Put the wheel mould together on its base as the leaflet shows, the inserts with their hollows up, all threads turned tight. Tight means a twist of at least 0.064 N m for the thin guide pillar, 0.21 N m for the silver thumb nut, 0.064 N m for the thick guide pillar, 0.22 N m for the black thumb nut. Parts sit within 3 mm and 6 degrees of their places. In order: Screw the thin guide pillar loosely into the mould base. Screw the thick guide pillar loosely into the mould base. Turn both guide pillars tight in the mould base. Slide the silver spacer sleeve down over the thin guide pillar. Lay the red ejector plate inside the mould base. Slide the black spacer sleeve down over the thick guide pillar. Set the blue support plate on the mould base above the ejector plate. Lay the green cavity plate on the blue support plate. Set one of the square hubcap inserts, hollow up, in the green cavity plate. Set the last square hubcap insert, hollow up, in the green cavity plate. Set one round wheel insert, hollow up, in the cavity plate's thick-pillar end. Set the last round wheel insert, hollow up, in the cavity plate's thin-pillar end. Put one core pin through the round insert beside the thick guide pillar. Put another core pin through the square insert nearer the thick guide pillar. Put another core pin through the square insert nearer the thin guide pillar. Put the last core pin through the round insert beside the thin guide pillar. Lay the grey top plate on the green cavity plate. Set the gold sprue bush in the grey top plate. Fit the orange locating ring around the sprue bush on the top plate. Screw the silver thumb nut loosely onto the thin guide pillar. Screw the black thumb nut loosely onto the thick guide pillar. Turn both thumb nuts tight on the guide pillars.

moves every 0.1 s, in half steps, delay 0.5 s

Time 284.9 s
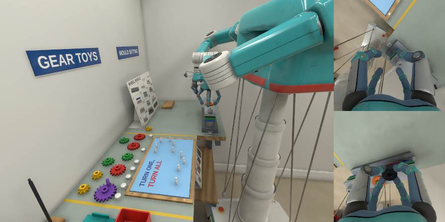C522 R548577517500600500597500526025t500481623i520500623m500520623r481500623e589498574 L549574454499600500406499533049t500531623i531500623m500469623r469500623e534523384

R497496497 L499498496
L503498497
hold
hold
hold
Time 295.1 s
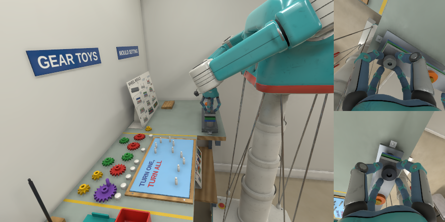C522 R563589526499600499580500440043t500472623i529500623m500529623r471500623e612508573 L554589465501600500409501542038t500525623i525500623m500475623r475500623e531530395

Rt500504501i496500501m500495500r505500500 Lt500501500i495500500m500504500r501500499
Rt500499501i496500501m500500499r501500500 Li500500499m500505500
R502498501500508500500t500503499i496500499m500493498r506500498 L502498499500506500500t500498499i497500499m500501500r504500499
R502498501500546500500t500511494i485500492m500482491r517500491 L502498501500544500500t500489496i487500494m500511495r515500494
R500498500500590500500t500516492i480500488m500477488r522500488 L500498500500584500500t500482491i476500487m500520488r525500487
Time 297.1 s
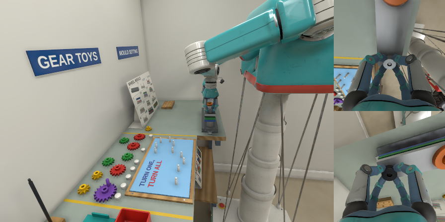C522 R563589527499600500402499479026t500480623i520500622m500519623r481500623e620521570 L554590465501600500584499554020t500517623i516500623m500484622r483500623e526514401

R501496498500616500500 L502496501500608500500
R501496498500616500500 L500494500500608500500
R501496498500616500500t500517491i477500487m499474486r525500486 L500494500502602501500
R499496498500616500500t500519489i474500484m499472483r528500483 L501496498502564501500
R499496498500608500500m499472483e510540465 L500494500500524500500
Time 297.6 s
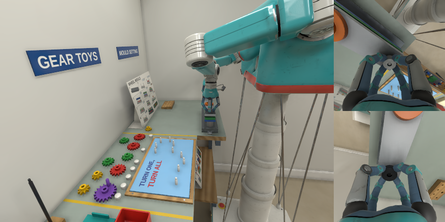C522 R563589527499600499443500582025t500481622i520500622m500519623r481500623e626532564 L554590465501600500586499449020t500517623i516500623m500484622r483500623e526508404

R500496500500568500500m499472483
Rm499472483 Li471501481r529501481
R501496498500504500500t500516491i478500487m499475486r524500486 Li471501481m500526484r529501481
Rt500513494i482500491m499480490r520500490 Li471501481r529501481
Rm499480490 Li471501481r529501481
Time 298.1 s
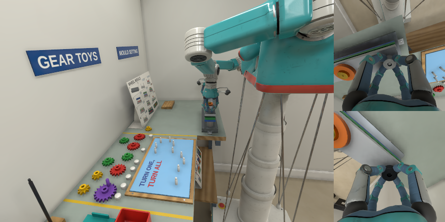C522 R563589527499600500545501589025t500481622i520500622m500519623r481500623e630544556 L554590465501600500525500403020t500517623i516500623m500484622r483500623e526505405

Rm499480490 Li471501481r529501481
Rm499480490 Li471502481r529502481
Rt500507497i490500496m499489496r511500496 Lt500489495i484501492m500514493r516501492
Rt500500499i499500500m500499500r501500500 L501496498500502500500t500499500i499500500m500501500r501500500
Rt500499500i501500500m500501500r499500500 Lt500501500i501500500m500499500r499500500
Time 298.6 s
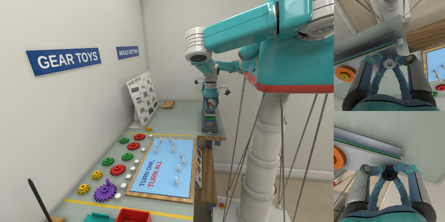C522 R563589527500600500563501578026t500480622i520500622m500519623r481500623e630545555 L554590465501600500524499403020t500517623i516500623m500484622r483500623e526505405

Rt500497500i502500500m500502500r498500500 L501496498500500500500t500502500i502500500m500498500r498500500
R500498500500474500500t500497500i503500499m500503499r497500499 L500498500500474500500t500503499i503500499m500497499r497500499e499508496
R500498500500428500500t500494500i507500499m500507499r493500499 L502498501500430500500t500507499i508500499m500493499r492500499
R502498501499394502500i506500500m500508499r493500500 L502498499500400500500m500494500r493500499
R502498501499384502500t500496500i504500501m500505500 L502498499498392499500t500503500i505500500
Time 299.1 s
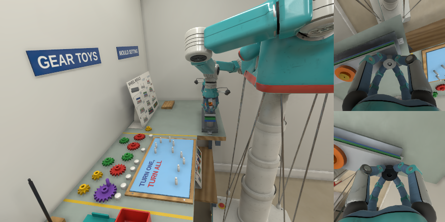C522 R563589527500600499562501578028t500479623i521500623m500521624r480500624e630545555 L554590465501600500524499403023t500518624i518500624m500482623r482500624e526505405

R502498501500384500500 L502498499498392499500t500501500r498500500
R502498501500384500500 L500498500500390500500m500499500
R502498501500384500500 L501498498500390500500e499524487
R502496501500384500500m500499500 L502498499500390500500m500499500
R501496498500382500500 L502498499498390499500
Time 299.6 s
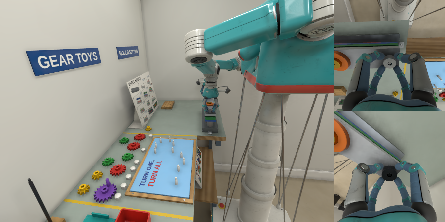C522 R563589527499600499510501599042t500473623i528500622m500528623r473500623e628537561 L554590465501600500570499429036t500526623i525500623m500476623r475500623e526507404

R500498500499382502500 L500498500500390500500
R502498501498384501500 L500498500500390500500
R502498501500384500500 L500498500498390499500
R501498498500382500500 L502498499498390499500
R501496498500384500500 L502498499500392500500
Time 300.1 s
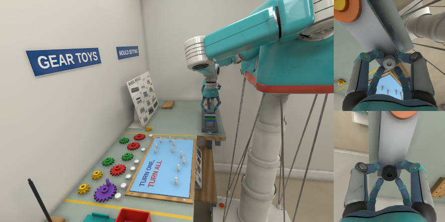C522 R563589527500600500423500564044t500471623i529500623m500529623r471500623e624528567 L554590465501600500599499513038t500526623i526500623m500475623r474500623e526512402

R500496500500384500500 L502498499500390500500
R502498501499382502500 L501498498498388499500
R502498501499382502500 L502498501498390499500e513532491
R502498501500382500500 L502498501498390501500
R501498498500384500500 L502498499498392501500
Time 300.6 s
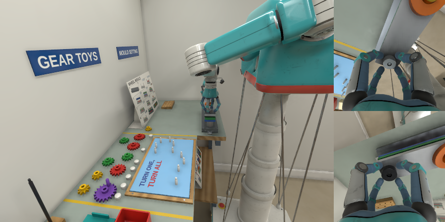C522 R563589526500600499413499452043t500471623i529500623m500528623r471500623e618518571 L554589465501600500531500595038t500526623i526500623m500474623r474500623e527519399

R501498498500384500500 L501498498500392500500
R500496500499382502500 L502498501500414500500
R500496500499382502500 L502498501500456500500
R502496501500408500500 L502498501
R502498501500456500500
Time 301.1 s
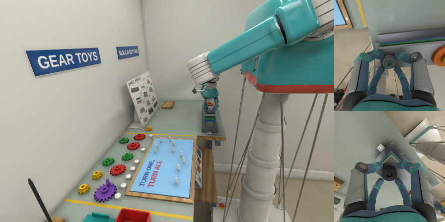C522 R563589527500600499503499400043t500471623i529500623m500528623r471500623e614512572 L554589465501600500435501576038t500526623i526500623m500474623r474500623e530526397

R500498500500488500500
hold
hold
R502498499500502500500t500504500i495500500m500496500r505500500 L501496498500502500500t500496500i495500500m500504500r504500500
hold
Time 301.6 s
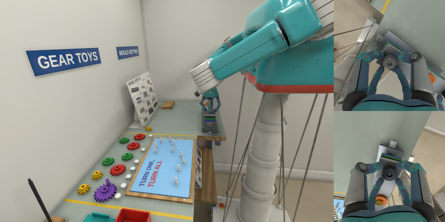C522 R563589526500600499583500444043t500471623i529500623m500528623r471500623e612508573 L554590465501600500407501536038t500526623i526500623m500474623r474500623e531529396

Rt500504500i495500500m500496500r505500500 Lt500496500i495500500m500504500r504500500
Rt500504500i495500500m500496500r505500500 L502498501t500496500i495500500m500504500r504500500
Rt500504500i495500500m500496500r505500500 Lt500496500i495500500m500504500r504500500
Rt500504500i495500500m500496500r505500500 Lt500496500i495500500m500504500r504500500
Rt500504500i499500500m500495500r505500500 Lt500501500i494500500m500504500r505500500
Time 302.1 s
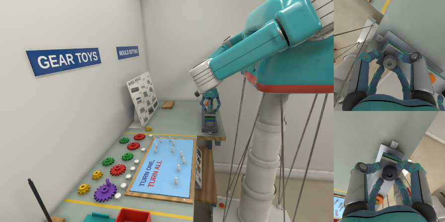C522 R563589526500600499584500445042t500472623i528500623m500528623r472500623e611508573 L554589465502600500407501536037t500525623i525500623m500475623r475500623e531529396

R500498500500508500500t500499500m500498500r500500499 L502498501500506500500t500501500i499500499m500505500r500500501
R500498500500546500500t500507497i487500494m500490495r512500494 L502498501500544500500t500495498i493500497m500505498r505500498
R502498501500590500500t500513494i478500489m500481491r520500490 L502498501500584500500t500487494i482500490m500516491r517500491
R502498501500610500500t500514493i477500488m500480489r521500489 L500498500502602501500t500484492i477500487m500519488r521500488
R501498498500616500500i478500489m500481490 L500496500502608501500m500518489r519500489e490476507
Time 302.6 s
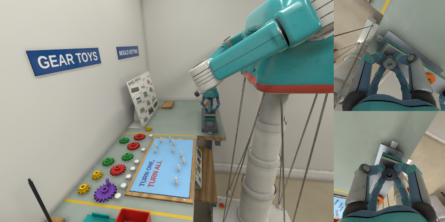C522 R563589526500600499584500445030t500478623i522500624m500522623r479500624e611508573 L554589465501600500407501537025t500519623i518500624m500481623r480500623e531529396

R502496499500616500500 L502496501502608501500m500518490
R502496501500616500500r520500490 L502496501502608501500t500485493i477500487m500520489r521500489
R501496498501614498500 L502494501502608501500t500484491i475500485m500521487r522500487
R502496499501614498500 L502494501500608500500t500482491i474500484m500523486r523500486
R502496499500616500500 L502494501500608500500t500482490
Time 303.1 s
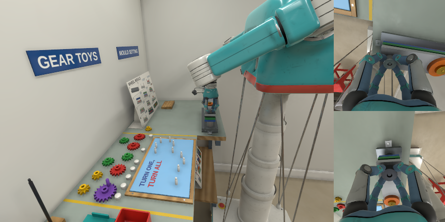C522 R563589527499600499533499405026t500480622i520500623m500520622r481500623e614511573 L554590465501600500445501584021t500518622i517500623m500484622r483500622e529524397

R502496499500616500500 L502494501502608501500t500481489i472500482m500525484r525500484
R501496498500616500500 L502494501502608501500r526500484
R501496498500616500500t500514493i477500488m500480489r522500489 L502494501500610500500
R501496498500616500500t500513494i479500489m500481490r520500490 L502494501500608500500
R501496498500616500500t500515493i476500487m500479489r523500488 L502494501502608499500e498488506
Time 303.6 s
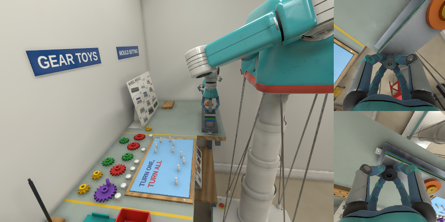C522 R563589527500600499441499420026t500480622i520500623m500520622r481500623e617516571 L554590465501600500532500595020t500518622i516500623m500484622r483500622e527518400

R501496498500616500500t500514493i477500488m500480490r522500489 L502494499502608499500
R501496498500614500500t500516492i475500486m500478488r524500487 L502494499502608501500
R501496498500614500500t500518490i473500483m500475485r527500484 L502494499499608502500
R501496498500616500500i471500483m500474484r528500483 L502494499500608500500
R501496498500616500500 L502494499500608500500
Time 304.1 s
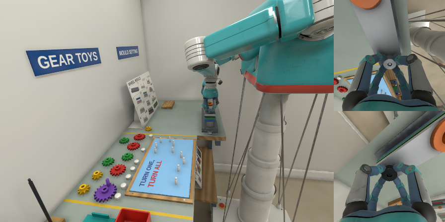C522 R563590527499600500403500525026t500480622i520500623m500520622r481500623e622525568 L554590465501600500599499514020t500517622i516500623m500484622r483500622e526511402

R501496498500616500500i472500483 L502494499502602501500
R501496498500616500500e515540469 L501494498502564501500
R501496498500608500500 L501494498500524500500
R501496498500568500500t500516492i475500486m500477488r524500487
R501496498500526500500t500513494i478500489m500480490r521500489
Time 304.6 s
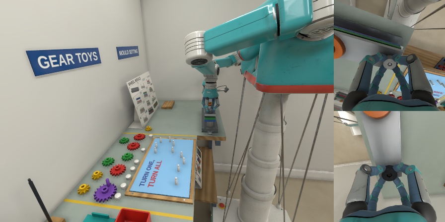C522 R563590527499600499476501597025t500481622i520500623m500519622r481500623e627536562 L554590465501600500565499424020t500518622i516500623m500484622r483500622e526506404

Ri479500490m500482491r520500490 Lt500481489i472499481r525499484
hold
Rt500510495i484500492m500486493r515500493 Lt500485492i478499487m500520489r520499489
R501496498500500500500t500503499i494500498m500495498r506500498 Lt500495498i492500497m500507497r507500497
R501496498500502500500t500499500i501500500m500501500r499500500 Lt500501500i501500500m500499500r499500500
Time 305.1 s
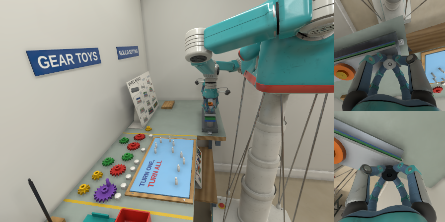C522 R563590527499600499556501583025t500481622i520500623m500520622r481500623e630544555 L554590465501600500531499405020t500517622i516500623m500484622r483500622e526505405

R501496498500500500500t500498500i502500500m500502500r498500500 Lt500502500i502500500m500498500r498500500
R502498501500490500500t500497500i503500500m500503500r497500500 L500494500500492500500t500503500i503500500m500497500r497500500
R502498501500450500500t500496500i504500500m500503500r496500500 L500496500500454500500t500504499i503500499m500497499r496500499
R500498500500408500500t500494500i506500500m500505500r494500500 L502498499500414500500t500505500i507500499m500494500r495500500
R502498501500388500500m500505500 L502500499500396500500e500520492
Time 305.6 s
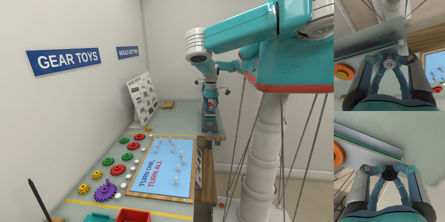C522 R563590527499600499557501582027t500480623i520500623m500520623r480500623e630544555 L554590465501600500531499405021t500518623i517500623m500484622r483500623e526505405

R502498501499384502500r496500500 L500498500498390499500m500496501r497500501
R502498499499382502500 L500498500498388499500
R502498499500384500500 L502498499500390500500m500498500
R500496500500382500500 L502498499500390500500r499500500
R500496500500384500500 L501498498498392499500m500499500
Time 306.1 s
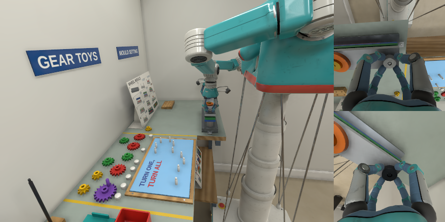C522 R563590527500600500515501599039t500474623i526500624m500526623r474500623e627537561 L554590465501600500567499426033t500524623i523500623m500478622r477500622e526507404

R502498501499384502500 L501498498498390499500
R502498501499384502500 L502498501500390500500
R502498501500382500500 L502498501500390500500e503528488
R500496500500382500500 L500498500500390500500
R501496498500384500500 L501498498498390499500
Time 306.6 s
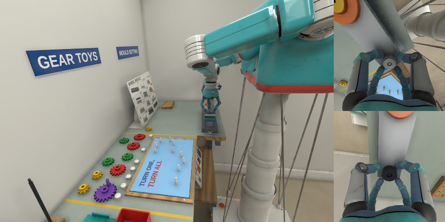C522 R563589527500600500419500558043t500472623i528500624m500528623r471500623e623526567 L554590465501600500598499519038t500525623i526500623m500474623r475500623e526512402

R501498498500382500500 L502498499498390499500
R502498501500382500500 L502498499498390499500
R500496500500384500500 L502498501500390500500
R500496500499384502500 L500498500498390501500
R500498500499384502500 L502498499498390501500
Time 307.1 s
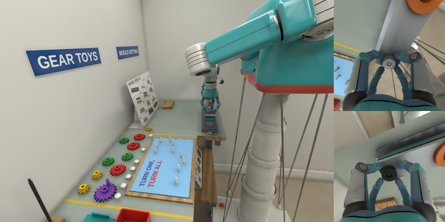C522 R563589527499600499411499455043t500472623i529500624m500529623r471500623e618518571 L554590465501600500535499594038t500525623i526500623m500474623r474500623e527518399

R502498499500382500500 L502498499500390500500e515536490
R502498499500382500500 L502498499500398500500
R500496500500382500500 L501498498500436500500
R500498500500392500500 L502498501500478500500
R500498500499432502500
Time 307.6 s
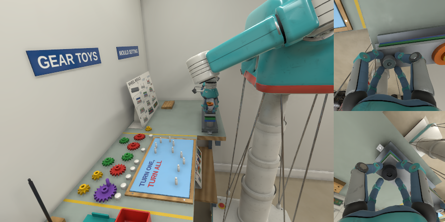C522 R563589527499600499499499400043t500472623i529500624m500529623r471500623e614512572 L554590465501600500438501578038t500525623i526500623m500474623r474500623e529525397

R502498501499474502500
R502496501500496500500
hold
hold
R502498499t500503501i495500500m500497501r505500500 Lt500497500i497500500m500504500r504500500
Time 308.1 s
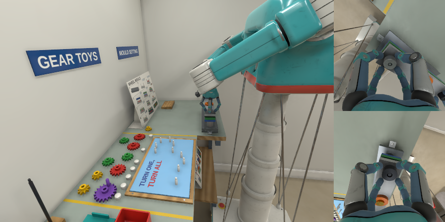C522 R563590526500600500581500442043t500472623i529500624m500529623r471500623e611508573 L554590465501600500404501530038t500525623i526500623m500474623r474500623e532530395

R503498497500502500500t500504501i494500500m500496501 Lt500496500i496500500m500505500r505500500
Rt500505500i494500500m500495500r505500500 Lt500496500r505500500
Rt500506500i494500500m500494500r506500500 Lt500496500i496500500m500505500r505500500
Rt500506500i494500500m500494500r505500500 Lt500496500i496500500m500505500r505500500
Rt500503500i498500500m500494500r506500500 Lt500496500i496500500m500505500r505500500
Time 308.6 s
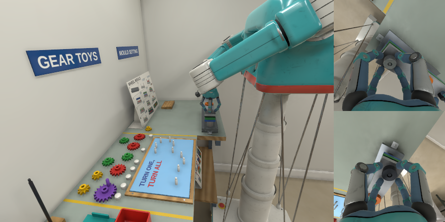C522 R563589527499600499587500451043t500472623i528500624m500528623r471500623e611507573 L554590465501600500405501530038t500525623i526500623m500474623r475500623e532530395

Rt500500499i499500499m500494500r506500500 Lt500501500i496500501m500505500r501500500
R502498499500506500500t500506497i491500496m500493497r507500497 L501498498500506500500i496500501m500501500
R502498501500546500500t500514494i480500491m500484492r516500492 L501498498500544500500t500498499i499500500m500502499r503500499
R502498501500590500500t500518492i475500487m500479488r521500488 L500498500499584502500t500490496i489500494m500513494r514500494
R502498501500610500500i477500488 L500498500501604502500t500483492i479500487m500523487r524500487
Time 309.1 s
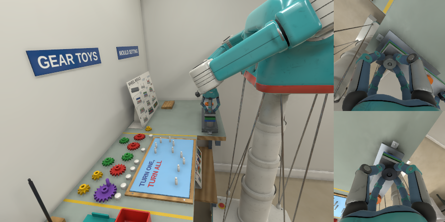C522 R563589526499600499587500451029t500479624i522500624m500521624r479500624e611508573 L554590465501600500405501530025t500519623i520500623m500481623r481500624e532530395

R502498499501614498500 L502498501502608501500t500480489i473500482m500529481r530500481
R502498499501616498500 L502496501500608500500i474500483
R502498499500618500500 L500496500500608500500
R504498499500616500500t500518491i475499486m500478487r523499486 L502496501502608501500
R502498499500614500500t500517492i476499488m500479488r522499488 L502496501502606501500i475500484e494480507
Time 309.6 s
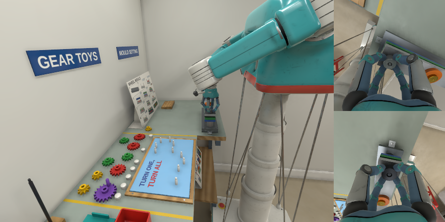C522 R563590526499600499566500425026t500480623i520500623m500519623r481500623e612509573 L554590465501600500419501558023t500519623i518500623m500483623r482500624e530527396

R502498499501616498500t500519490i474499485m500476486r524499485 L502496501500608500500
R504496499498616499500t500521489i471499483m500474484r527499483 L502494501500608500500
R505496497498616499500t500521488i470499482m500473483r528499482 L502494501502608501500
R505498497500616500500i470499482r528499482 L502494501502610501500
R503498497501616498500i470499482r528499482 L502494501502608501500
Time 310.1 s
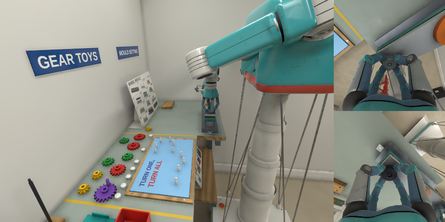C522 R563590526499600500465499406025t500480623i520500623m500519623r481500623e616514572 L554590465501600500506500600020t500517622i517500622m500484623r483500623e527519399

R503496497500616500500 L502494501502608501500
R503496497500616500500 L502494501502608501500
R503496497500614500500 L502494501500608500500
R503496497500614500500 L502494501500608500500e501490504
R503496497500614500500 L502494501502608501500
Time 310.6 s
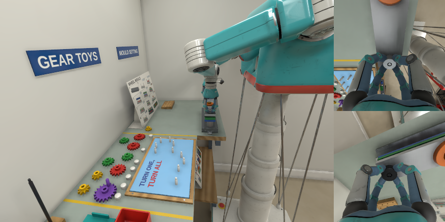C522 R563590527499600500401499486025t500480623i520500623m500519623r481500623e620521570 L554590465501600500587499549020t500517622i517500622m500484623r483500623e526513402

R503496497498616499500 L502494501502608501500
R501496496500616500500 L502494501502600501500
R501496496500616500500e513542468 L502494499500564500500i475499484m501528481r528499481
R501496496500608500500 L502494499500524500500i475499485m501528481r528499481
R501496496500568500500t500521489i470499482r528499482
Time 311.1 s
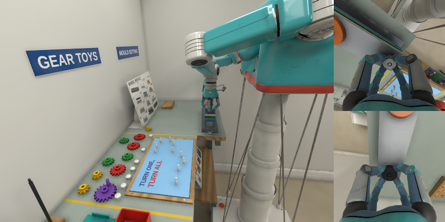C522 R563590527499600500450500587025t500480623i520500623m500519623r481500623e626532564 L554590465501600500583499444020t500517622i517500622m500484623r483500623e526508404

Ri470499482r528499482 Li475499485m501528481r528499481
Ri470499482r528499482 Li475499484m501528481r528499481
Ri470499483r528499483 Li475499484m501528481r528499481
R501496498500500500500i470499483r528499483 Li475499485m501528481r528499481
Ri470499482r528499482 Lt500481489i475499485m501528481r528499481
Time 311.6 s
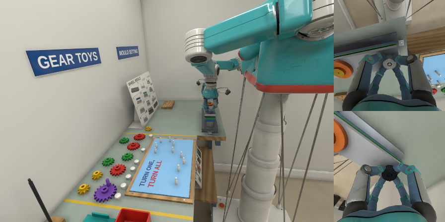C522 R563590527499600500547501588025t500480623i520500623m500519623r481500623e630543557 L554590465501600500537499407020t500517622i517500622m500484623r484500623e526506405

Rt500518490i474499485m501476485r525499485 L502492499i475498485m501528481r528499481
Rt500515493i478498489m501480489r520498489 Li475498485m501528481r528498481
Ri478498489m501480489r520498489 Li475498485m501528481r528498481
Rt500516492i476498488m501478488r522498488 Li475498485m501528481r528498481
Ri476498488m501478488r522498488 Li476498485m501528481r528498481
Rt500518491i474498486m501476486r525498486 Li476498485m501528481r528498481
Rt500510496i486499494m500487494r513499494 Lt500490495i487499493m501515492r516499492
Rt500499500i499500500m500499500r500500501 L502492499500502500500t500501500i499500500m500501500r501500500
Rt500498500i501500500m500501500r499500500 Lt500501500i501500500m500499500r499500500
Rt500497500i502500500m500502500r498500500 Lt500502500i502500500m500498500r498500500
R502498499500474500500t500497499i503500499m500503499r497500499 L502494499500474500500t500503499i503500499m500497499r497500499
R502498499500428500500t500493499i508500499m500507499r492500499 L501496498500430500500t500506500i506500500m500493499r493500499
R502498501500394500500t500495500i508500499m500507500 L501500498498402499500i506500500r493500499
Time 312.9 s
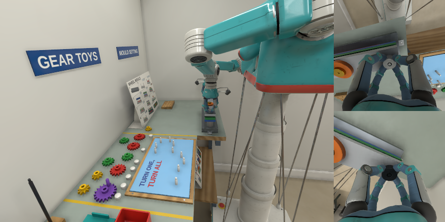C522 R563590527499600500551501586027t500479623i521500624m500520623r480500624e630543556 L554590465501600500537499407022t500518623i518500623m500483623r482500624e526506405

R500498500500384500500i505500499m500505500r495500500 L501500498498392499500m500495500r496500500
R500498500498384499500i501500500 L502498501500390500500
R502496501498384501500 L500498500500390500500
R502496501499382502500 L501498498500390500500
R501498498499382502500 L501498498500390500500
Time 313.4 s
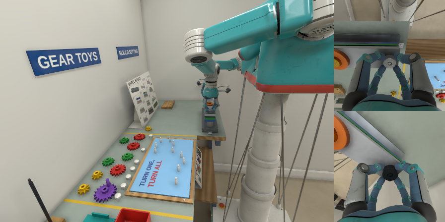C522 R563590526499600500507500600041t500472623i528500623m500527623r473500623e628538561 L554589465501600500573499431034t500524623i523500623m500477623r476500623e526507404

R500498500500382500500 L502498499498390499500e503526490
R502498501500384500500 L502498501498390499500
R502496501500384500500 L502498501500388500500
R500496500500384500500 L501498498500390500500
R501498498499382502500 L501498498498390499500
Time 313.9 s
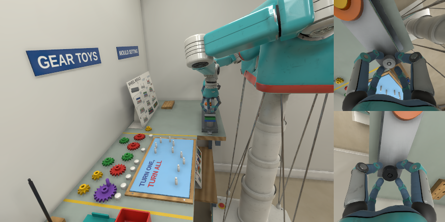C522 R563590526499600499415500552044t500472623i529500623m500529623r472500623e623527567 L554589465501600500597499526038t500525623i525500623m500475623r474500623e526511402

R500498500499382502500 L500498500498390499500
R502498501500382500500 L502498501500390500500
R502498501500384500500 L502498499499390502500
R501496498500384500500 L502498499498390499500
R501496498500382500500 L502498499498390499500e513534489
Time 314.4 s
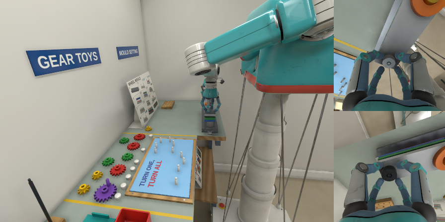C522 R563590526500600500409499459044t500472623i529500623m500529623r472500623e619520570 L554590465501600500537499593038t500525623i525500623m500474623r474500623e527516400

R501498498499382502500 L500498500498392499500
R502498501499384502500 L502498501500392500500
R502496501500384500500 L502498499499414502500
R500496500500382500500 L502498499499456502500
R501498498499408502500
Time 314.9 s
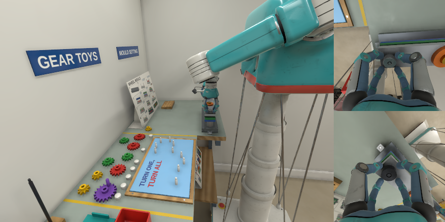C522 R563590526500600500506500400044t500472623i529500623m500529623r472500623e614512572 L554589465501600500432501573038t500525623i525500623m500474623r474500623e529525397

R502498501500456500500
R502498501500488500500
hold
hold
hold
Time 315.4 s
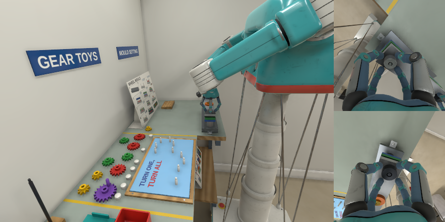C522 R563590526499600499588500453044t500472623i529500623m500529623r472500623e611507573 L554590465501600500402501522038t500525623i525500623m500474623r474500623e532530396

hold
L500500500
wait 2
L502498501
hold
Rt500504500i496500500m500496500r504500500 Lt500496500i497500500m500503500r504500500
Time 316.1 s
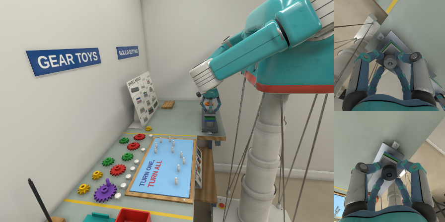C522 R563590526499600499591500458044t500472623i529500623m500529623r472500623e611507573 L554590465501600500403501523038t500525623i525500623m500474623r474500623e532530396

R500496500500502500500t500505500i495500500 Li496500500m500504500r505500500
Rt500505500i495500500m500496500r505500500 L500498500500502500500t500496500i496500500m500504500r505500500
R500496500t500505500i495500500m500495500r505500500 Lt500496500i496500500m500504500r505500500
R500496500500498500500t500505500i495500500r505500500 L502498501500500500500t500496500i496500500m500504500r505500500
Rt500505500i495500500m500495500r505500500 Lt500496500i496500500m500504500r505500500
R502498501500502500500t500500499i497500500m500495500r505500500 Lt500501500i496500500m500505500r506500500
R502498499500502500500t500504498i494500498m500495498r505500498 Lt500501500i501500500m500505500r501500500
